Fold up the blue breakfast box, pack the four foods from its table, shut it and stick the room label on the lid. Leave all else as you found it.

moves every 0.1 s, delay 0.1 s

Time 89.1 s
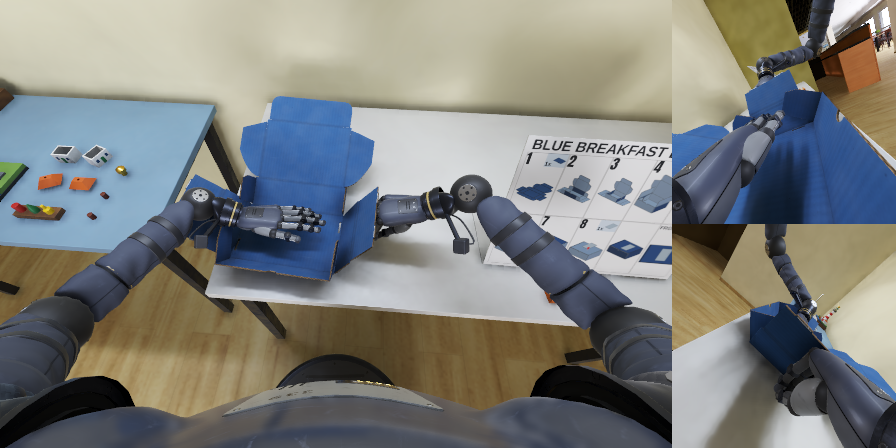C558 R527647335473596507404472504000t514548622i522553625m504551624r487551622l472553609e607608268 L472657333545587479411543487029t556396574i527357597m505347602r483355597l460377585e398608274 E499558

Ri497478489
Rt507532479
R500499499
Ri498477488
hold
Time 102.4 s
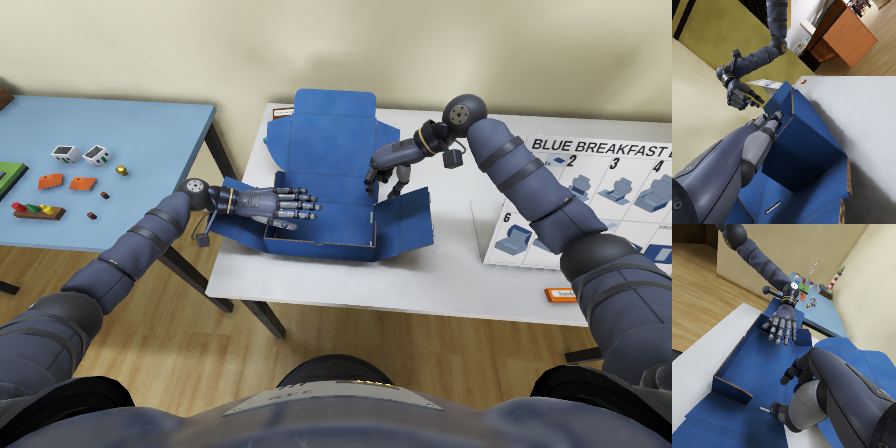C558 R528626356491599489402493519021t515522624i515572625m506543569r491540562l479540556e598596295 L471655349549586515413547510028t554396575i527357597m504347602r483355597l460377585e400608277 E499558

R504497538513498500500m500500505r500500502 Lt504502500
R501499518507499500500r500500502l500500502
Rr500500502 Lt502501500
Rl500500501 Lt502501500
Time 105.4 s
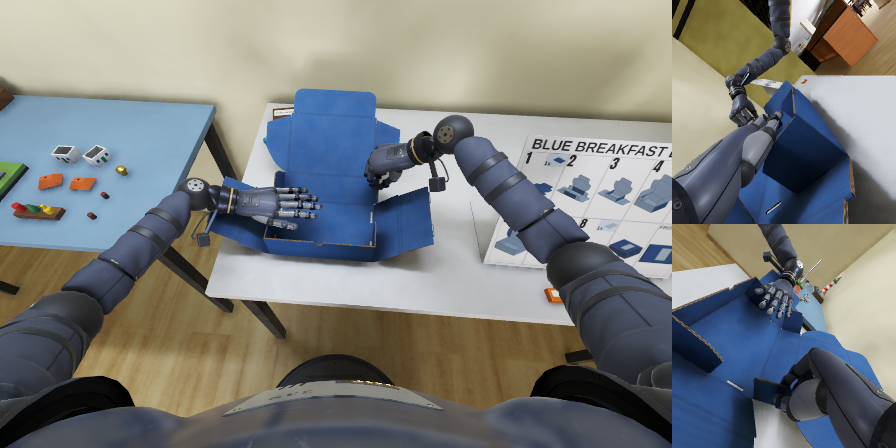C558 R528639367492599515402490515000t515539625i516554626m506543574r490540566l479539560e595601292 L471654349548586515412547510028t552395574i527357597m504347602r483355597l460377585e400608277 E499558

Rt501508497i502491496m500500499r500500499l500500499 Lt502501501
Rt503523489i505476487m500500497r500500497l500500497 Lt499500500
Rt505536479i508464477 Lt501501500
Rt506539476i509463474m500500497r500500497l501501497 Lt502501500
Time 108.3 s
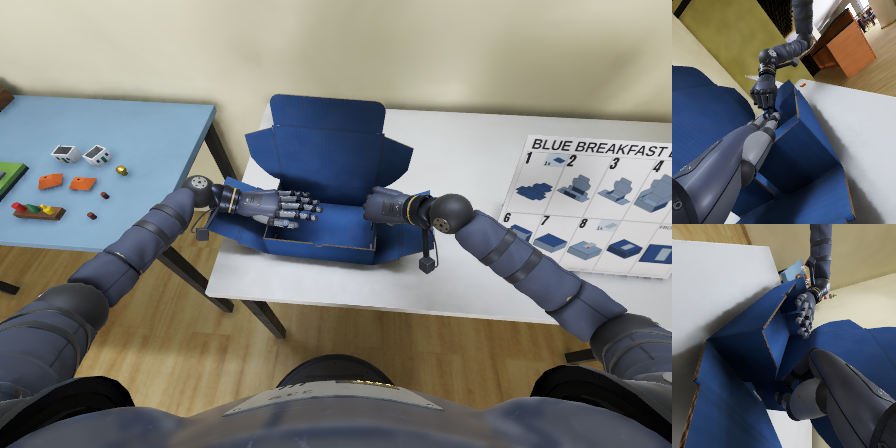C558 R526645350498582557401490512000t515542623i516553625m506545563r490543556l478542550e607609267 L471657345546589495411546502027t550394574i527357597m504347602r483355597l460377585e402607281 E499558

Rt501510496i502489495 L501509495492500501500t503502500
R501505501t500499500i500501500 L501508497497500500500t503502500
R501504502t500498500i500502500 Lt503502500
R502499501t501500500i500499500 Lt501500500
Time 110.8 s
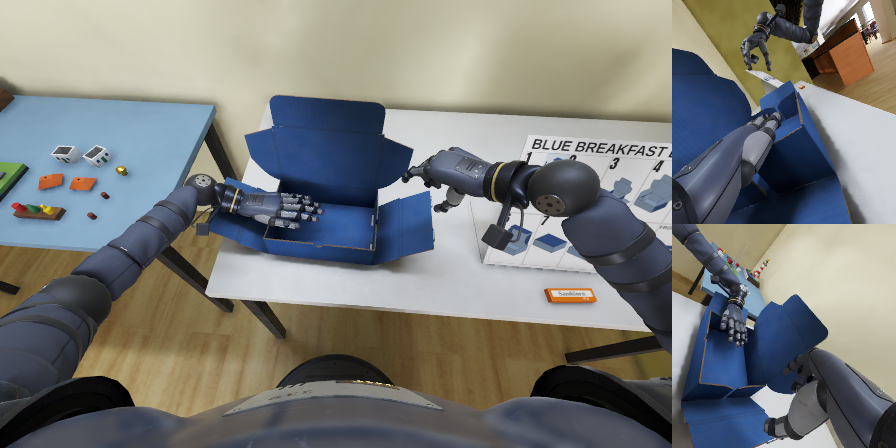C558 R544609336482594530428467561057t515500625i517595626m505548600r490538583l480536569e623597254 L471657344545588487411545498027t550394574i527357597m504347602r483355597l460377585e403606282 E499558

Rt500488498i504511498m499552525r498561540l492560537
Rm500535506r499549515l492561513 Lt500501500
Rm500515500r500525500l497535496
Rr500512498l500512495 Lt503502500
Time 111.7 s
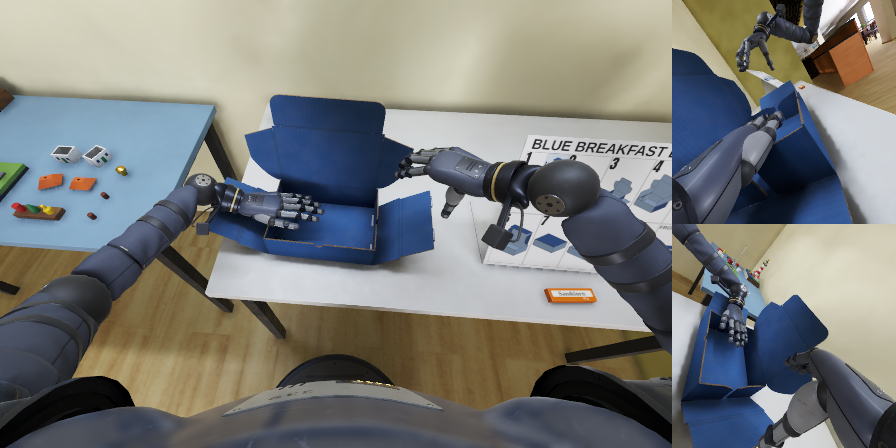C558 R544609336482594530428467561096t515488623i521606624m504606625r487607622l472603603e623597254 L471657344545588487411545498028t553395574i527357597m504347602r483355597l460377585e403606282 E499558

R522515495503499507500t500510501m500490500r500490500l500493504
R532521491505499509500t500513501i500486501m500488500r500489500 Lt499500500
R535522491505499510500t500513500i500487500m500488500r500489500l500494503e515475456
R534524493505499511500t500512500i500488500m500488500r500489500l501491503e495505457
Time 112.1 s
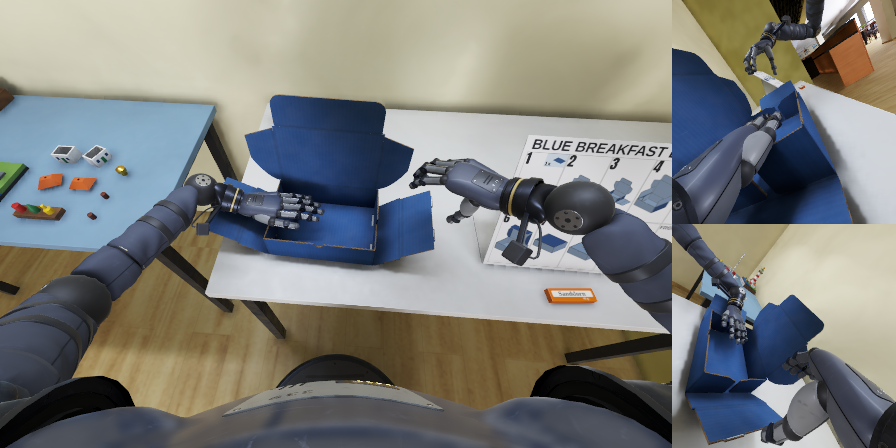C558 R554615333472589535431456557077t515501624i521592626m504594625r487595622l472597606e630587237 L471657344545588487411545498028t550395574i527357597m504347602r483355597l460377585e403606282 E499558

R532528494506499511500t500512500i500489500m500488500r500489500l501489503e472537456
R527534494507499511500t500512500i500489500m500488500r500489500l500489501e458551463
R516544497509499511500t501503500i500498500m500499500l500492500
R502548500510499511500t501515498i500492499m500497499r500493500l500493500
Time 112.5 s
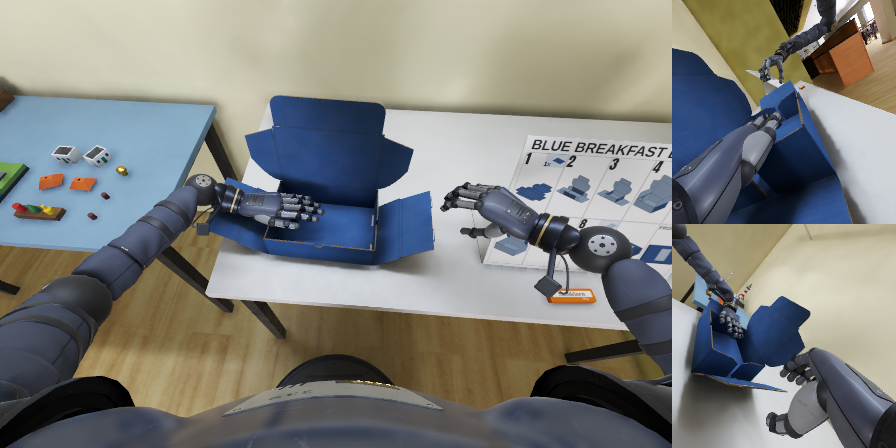C558 R567631331455577545441437550047t515516624i521577625m504579625r487579622l473581609e613606222 L471657344545588487411545498028t550395574i527357597m504347602r483355597l460377585e403606282 E499558

R488539502508499509500t500502500i500497500m500496500
R479522503504498505500t500502500i500497500m500497500r500500499l500499500
R473499504501496500500t500495500i500503500
R471482505498494497500t500494500i500505500m500503500r500504500l500504500e515493514
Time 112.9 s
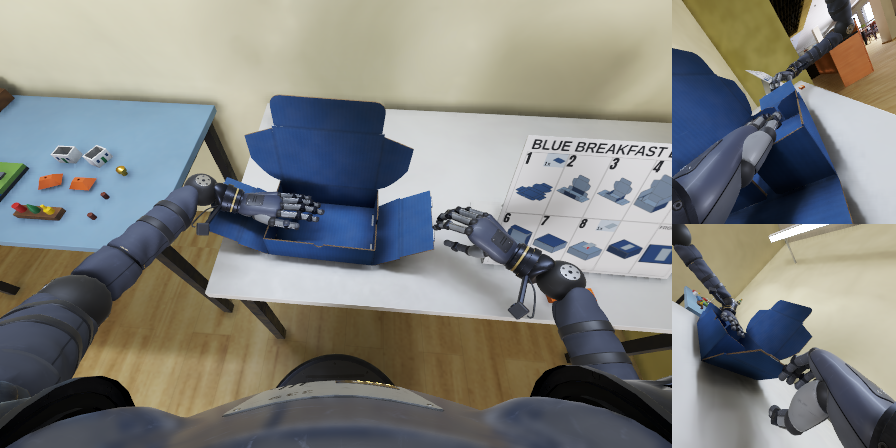C558 R559640332447569549445428543041t515520624i521574625m504576625r487577621l473578609e601617222 L471657344545588487411545498028t550395574i527357597m504347602r483355597l460377585e403606282 E499558

R470476505497492495500e524487520
R469477506496491494500t500494500i500505500m500505500r500505500l500505500
R465481507495490493500i500504500m500503500
R463485508495489492500t500495500i500506500m500505500r500505500l500504500
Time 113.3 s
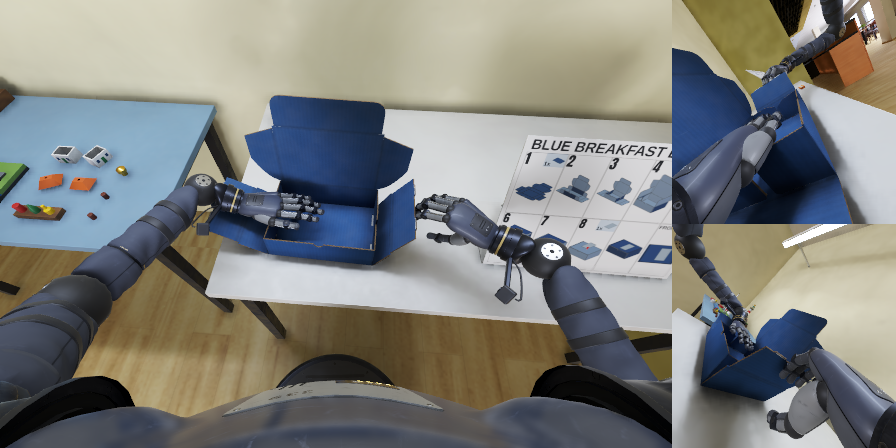C558 R547632334448575540435435539052t515513624i521579625m504581625r487581621l472583609e611611234 L471657344545588487411545498028t550395574i527357597m504347602r483355597l460377585e403606282 E499558

R463488508495488491500i500506500
R469491507496490492500i500505500
R483495504498495496500i500504500
hold
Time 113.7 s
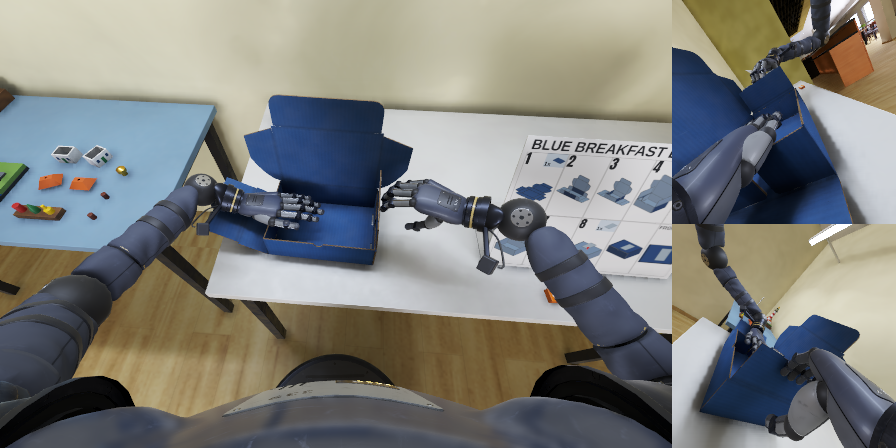C558 R533627336452584527423446532059t515510624i521584625m504584625r487585622l472587609e613609250 L471657344545588487411545498028t551395574i527357597m504347602r483355597l460377585e403606282 E499558

hold
Ri501503500
hold
hold
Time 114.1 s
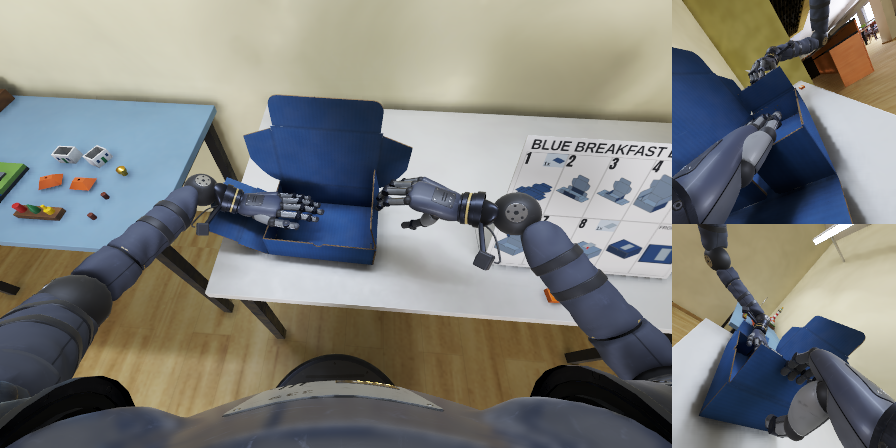C558 R533627336452584526423446532060t515509624i521585625m504584625r487585622l472586609e613609250 L471657344545588487411545498028t551395574i527357597m504347602r483355597l460377585e403606282 E499558

R489505503499496498500t500499500i500504500m500501500r500501500l500502500
R478509506499492496500t500497500i500505500m500502500r500503500
R474510507499490496500m500502500l500502500
R476509506499491497500
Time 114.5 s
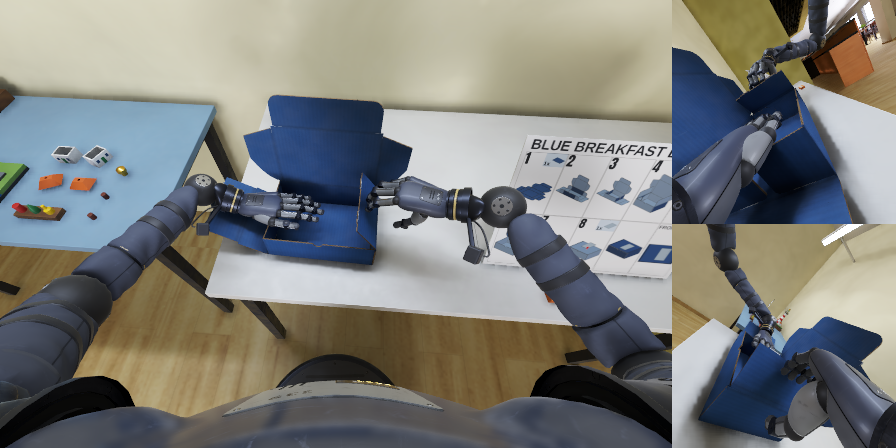C558 R526630338453586521418449525064t515507624i521587625m504586625r487587622l472589609e608611257 L471657344545588487411545498028t551395574i527357597m504347602r483355597l460377585e403606282 E499558

R485506504499495498500
hold
hold
hold
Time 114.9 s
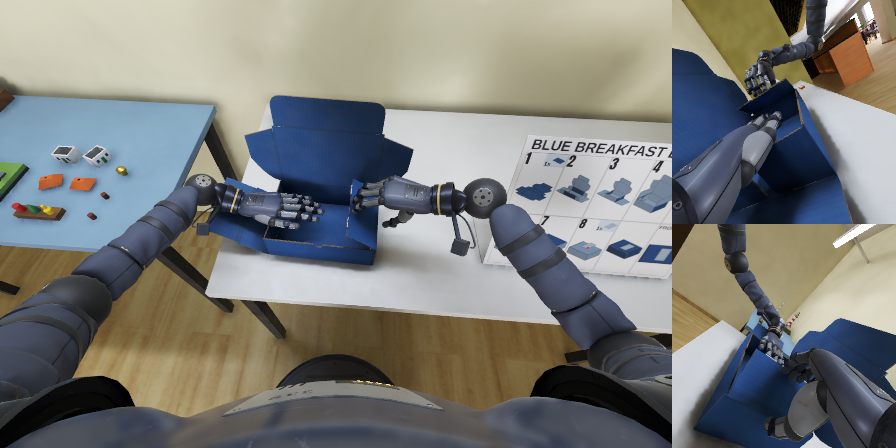C558 R522632338454587518416451522066t515507624i521589625m504586625r487588622l472588609e606612261 L471657344545588487411545498028t551395574i527357597m504347602r483355597l460377585e403606282 E499558

R499501501i501501500
R498503502500498499500t500498500i501502500m500502500r500502500l500503499
R495510504499493495500
R491518506498488490500t500502500i500501500m500499500r500499500l500499500
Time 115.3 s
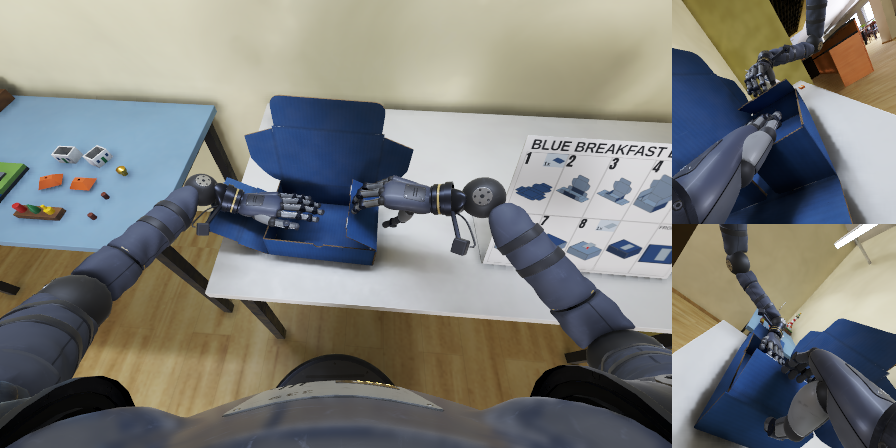C558 R521635339457589514412455516069t515505624i521591625m504588625r487589622l472591609e605612264 L471657344545588487411545498028t551395574i527357597m504347602r483355597l460377585e403606282 E499558

R490520505497490485500t500507500i500496500l500498500
R492518503497496481500t501514500i499492500m500496500r500494500l500495500
R495516501497499479500t502526497i499485500m500492500l500498499
R497513500497500478500t503540490i499479498m500489498r500496500
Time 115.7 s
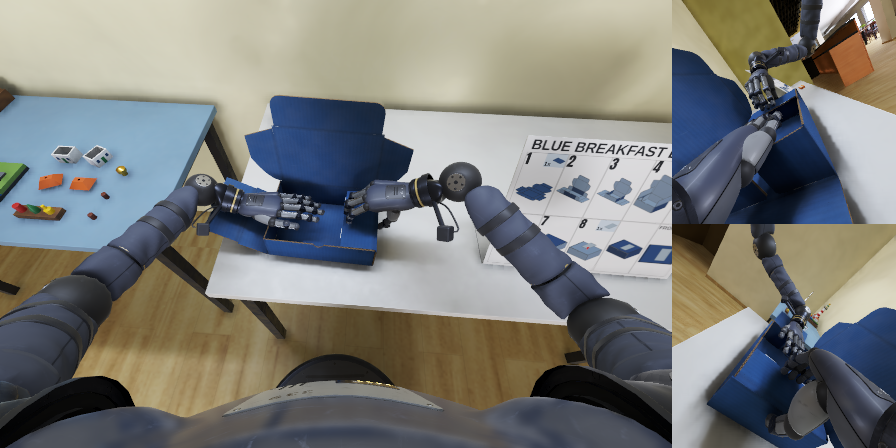C558 R519641340479597508403478511056t515513624i521584625m504585625r487584622l473583611e601609276 L471657344545588487411545498028t551395574i527357597m504347602r483355597l460377585e403606282 E499558

R499513500498501478500t504541488i500480497m501489498 L499507497498500499500
R500512501498502480500t504536487i500477495m501486498r500496500l499498499 L499505497497500500500
R501511500498501482500t503526490i500476494m500487499r500488500l499489500 L499504497496500500500
R503511499498501486500t502518493i499477493m500488498r500487500l500487500 L500502497496500499500
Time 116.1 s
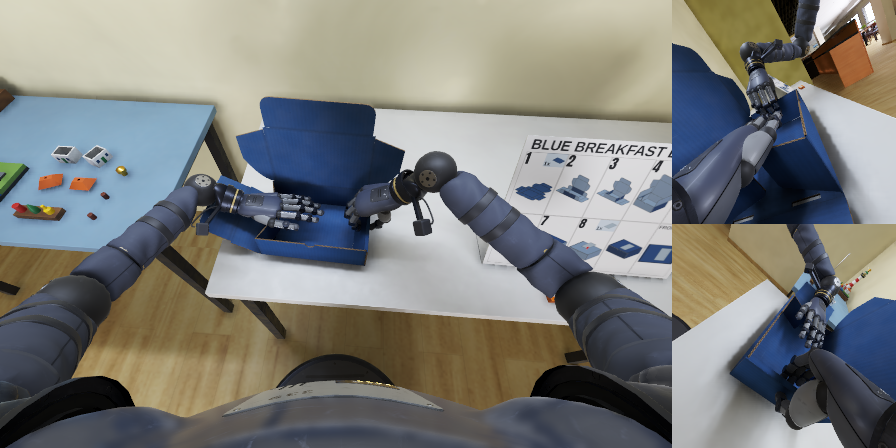C558 R522646340512599504402512513005t517545617i521565623m504566623r487575622l472576609e598607284 L471657343545588484411545496028t552395574i527357597m504347602r483355597l460377585e403606282 E499558

R504508499499500498500t501514495i499482494m500491499r500488500l500488500 L500500497496500500500t501500500
R507507499500499509500t502516493i500480493m500491498r500492500l500492500 L500500497496500500500
R510506499501499514500t502518492r500494500l500495500 Lt500499500
R511506499501500515500t502520491i500480493m500491497r500496500l500496500 Lt499500500
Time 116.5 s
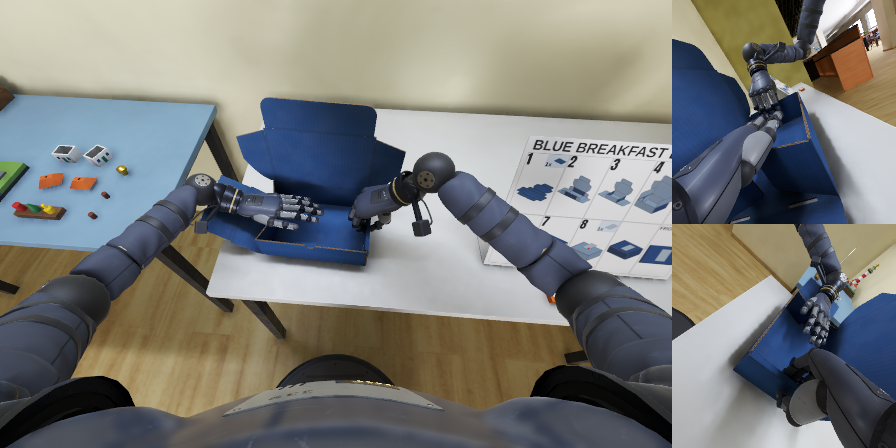C558 R523646339501600505401501512004t516545619i522563623m504563623r487565622l472566609e601607280 L471656342545587481411545494028t553395574i527357597m504347602r483355597l460377585e403606282 E499558

R510505499501500515500m500490497r500497500 L501502500t498500500
R509504499502500515500i498478492m501488496r501493497l500497500 Lt499500500
R506503500502500514500t501520490i497477491m501488495r501492497l501497499 Lt498499500
R506503501501500511500
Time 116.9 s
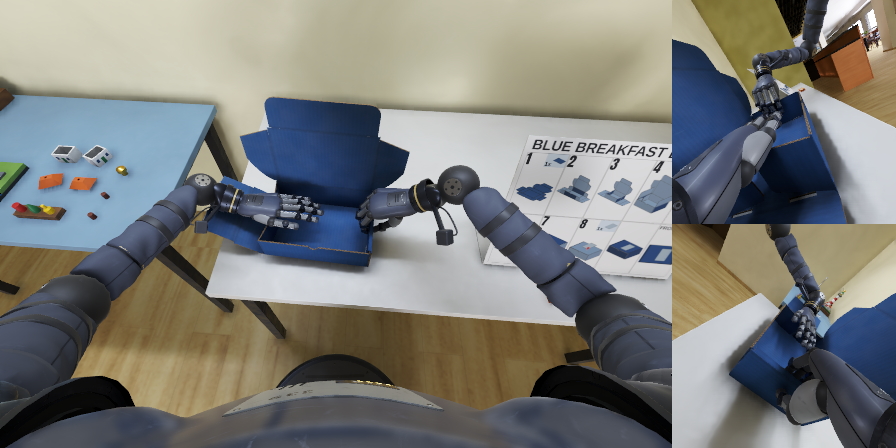C558 R525646339479597508403478511002t516545619i521562624m505563624r488563622l472565609e605609272 L471656342545587481411545494028t551395574i527357597m504347602r483355597l460377585e403606282 E499558

R504502501501500507500
Lt500501500
Lt502501500
Lt503501500
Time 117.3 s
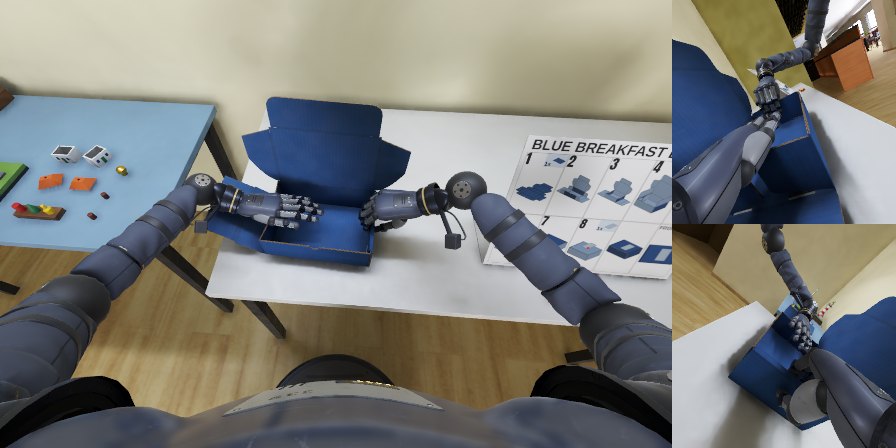C558 R525646339474596508404473510002t515545619i518562624m504562624r487563622l471565609e605609270 L471656342545587481411545494028t550395574i527357597m504347602r483355597l460377585e403606282 E499558

Rt502519491m500488494 Lt502501500
hold
R501502502500501499500
R497503501499502491500 Lt501500501
R493505500498503482500 Lt502501501
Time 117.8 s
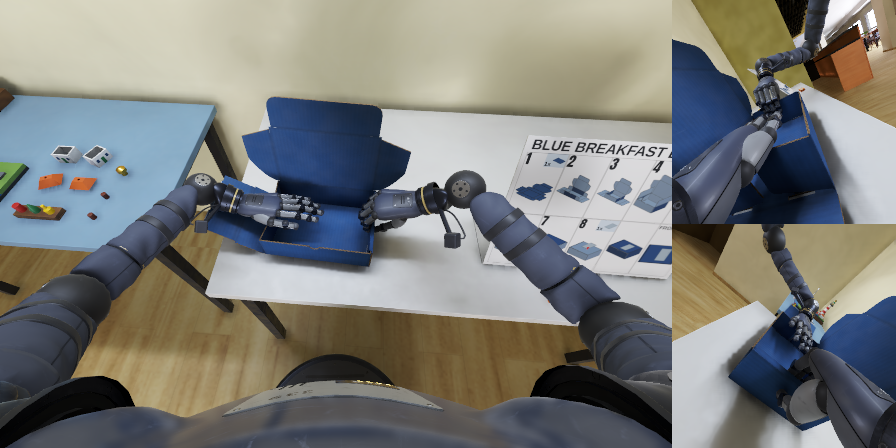C558 R525646339480598507403479510002t515544620i518561624m504562624r488562621l472564609e604609273 L471656342545587481411545494028t552395574i527357597m504347602r483355597l460377585e403606282 E499558

R491508500497503478500 Lt499500500
R491511500497503477500i502480492r500496499 Lt499500500
R492513500497502476500t503525488i502483493r500498500
R494515500496502476500t506532482i502487495m501495499r500498500
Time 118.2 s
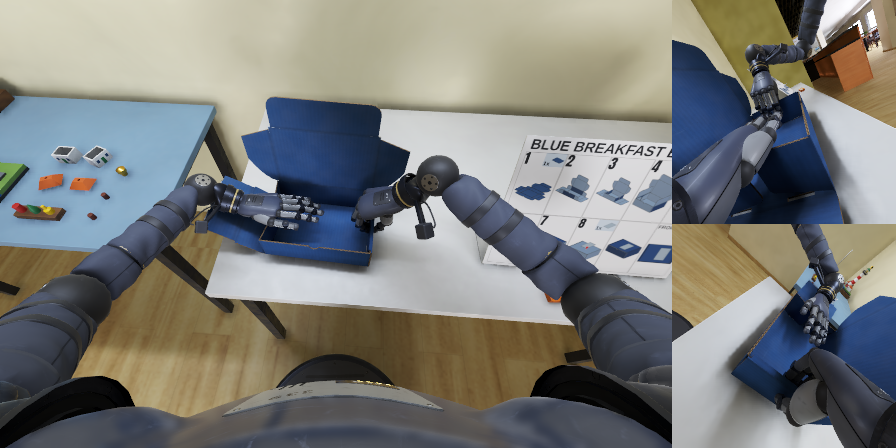C558 R523647339514599504402513514003t514538622i519556622m504556621r488558620l473562608e598606285 L471656342545587481411545494028t551395574i527357597m504347602r483355597l460377585e403606283 E499558

R495515500496502477500
R495514500496501478500r500497499
R497513499497501486500
hold
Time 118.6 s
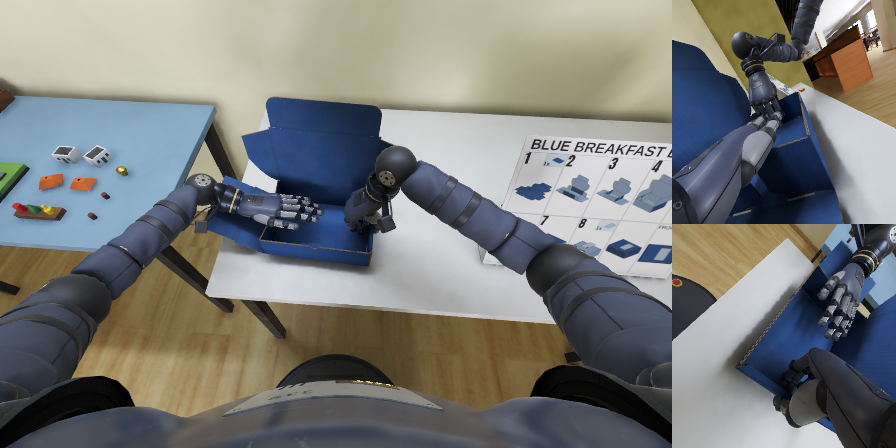C558 R522649339541591500410540515006t515536623i520556622m505558622r488556620l473562608e588604294 L471656342545587481411545495028t551395574i527357597m504347602r483355597l460377585e403606283 E499558

Lt500500499
hold
hold
R502508498500500505500t505533483i500491496m500496499r500499500 L499482500t502500500
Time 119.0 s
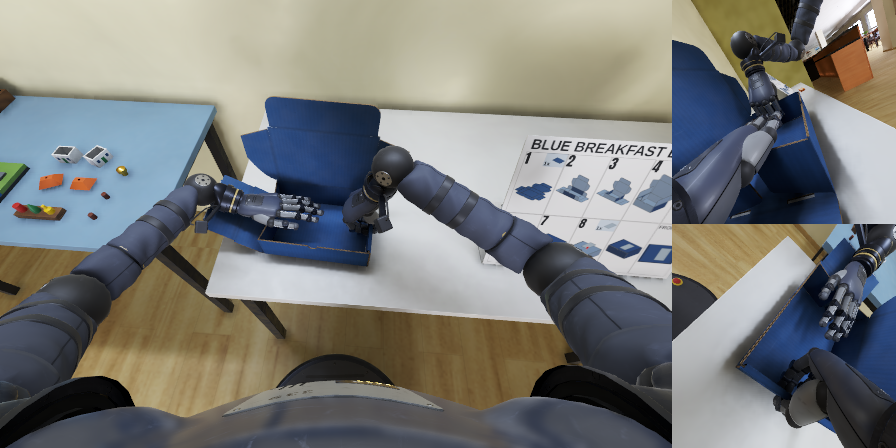C558 R522649339540592500409539515005t515536623i520556622m505558622r488556620l473562608e588604294 L471656342545587481411545494028t551395574i527357597m504347602r483355597l460377585e403606283 E499558

R503506498501499513500t503526489i500495499m500498501r500500501 L501462498499498501500t504501501
R504505498501499516500t502519493i500498500m499500501r500501501l500501501 L512459493501492502500t502500501
R503503497501500517500t502514495i500500501m499501501r500502501 L526467485502486502500t502500500e476493480
R503502497502500518500t502510496m500501500 L533473481503483502500t501500500
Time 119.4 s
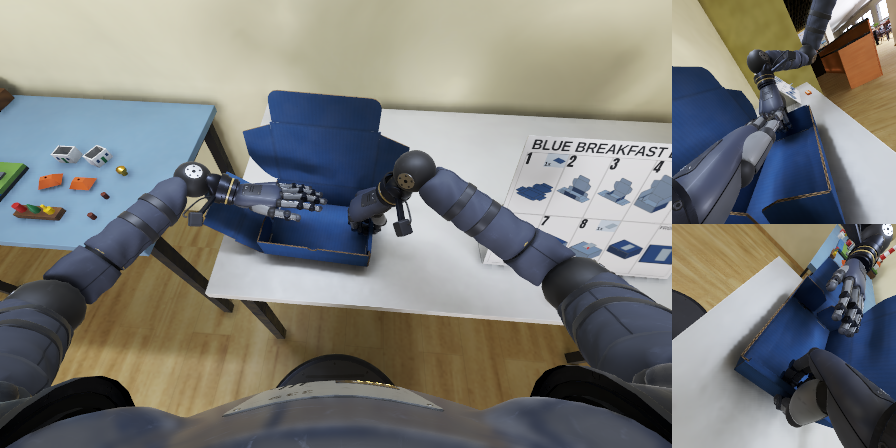C558 R522648338517598503403517515005t515539622i520558623m504559623r487558621l473563609e597606285 L477640338544589488411542485029t555396574i527357597m504347602r483355597l460377585e393602277 E499558

R503502499502499517500t502507498r500499499l500499500 L536476480503482502500t502501500
R502501499501500511500t501504499i500498499 L536478481503482502500
Ri500496499m500497500r500497499 L533479482504484501500
Rt501504499m500498500r500498499 L531480483504485501500t499500500
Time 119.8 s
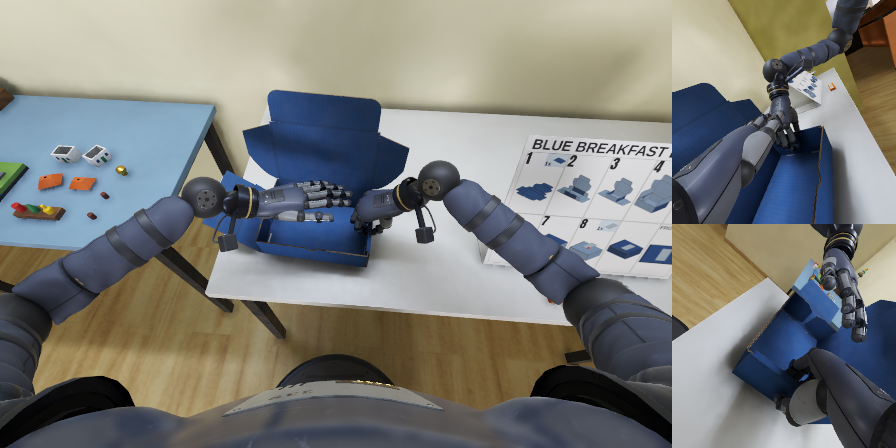C558 R522648338501600505401500515006t515539622i520559624m504560624r487559621l473562609e601607279 L492630330542591504416540464029t557397574i527357597m504347602r483355597l460377585e388600273 E499558

Rt501504500 L532481483503485501500e519523492
Ri500498499 L533481483503485501500e534537488
Ri500498499 L535479483503483502500
Ri500497500m500498500r501499500 L533479484503482503500
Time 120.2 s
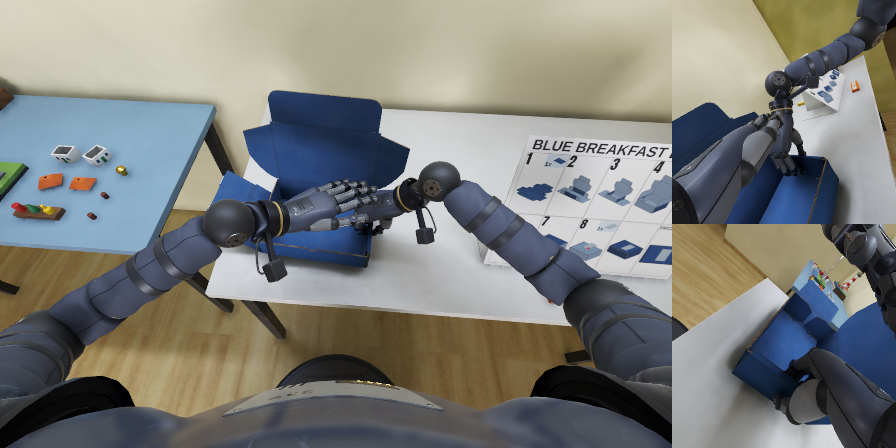C558 R523648338501600505401500515006t515538623i520559624m504559624r487559621l473562609e601607279 L507622323538591517426541447029t555396574i527357597m504347602r483355597l460377585e402614269 E499558

L519487491503489502500
Ri500496499 L506496498
Rt500505499m500497499r500499500 L500501501500500500500
hold
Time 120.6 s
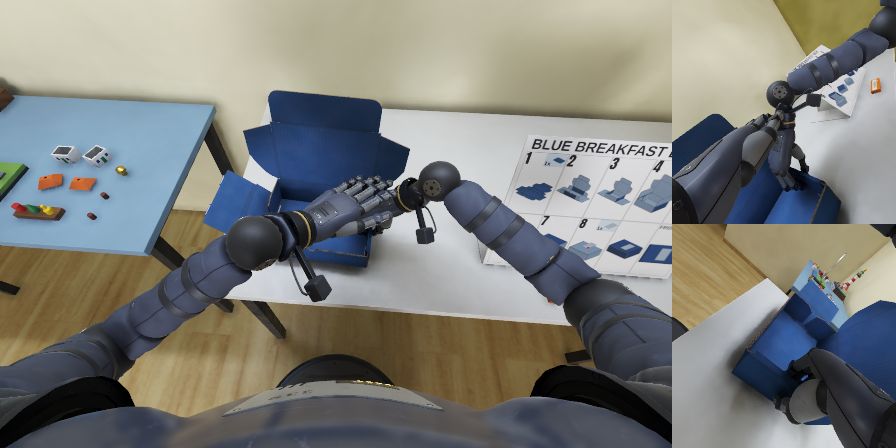C558 R523648338501600505401500515006t515538624i520558624m504558624r488558621l473562609e601607279 L511618321534591523431541440029t555396574i527357597m504347602r483355597l460377585e411619268 E499558

Lt501500500
Lt513510505i499505506m500503503r500500501
Lt523535522i497514514m500514512r501506507l501502502
Lt511565539i495529522m500525518r502516514l504506507
